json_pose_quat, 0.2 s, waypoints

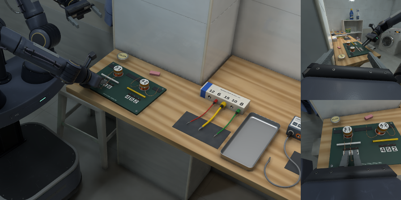R 414 204 897, -4 75 -67, 100 5 0, 14. L 150 384 995, 97 -23 -7, -23 -97 -12, 110. Camera 1504 -781 2099, -48 57 -67, 75 66 3
{"right": {"position": [0.414, 0.204, 0.897], "rotation": [0.297, -0.630, -0.661, -0.282], "gripper": 0.014}, "left": {"position": [0.150, 0.384, 0.995], "rotation": [0.038, 0.721, -0.126, 0.681], "gripper": 0.110}}

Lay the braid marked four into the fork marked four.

{"right": {"position": [0.437, 0.238, 0.907], "rotation": [0.298, -0.626, -0.664, -0.279]}}
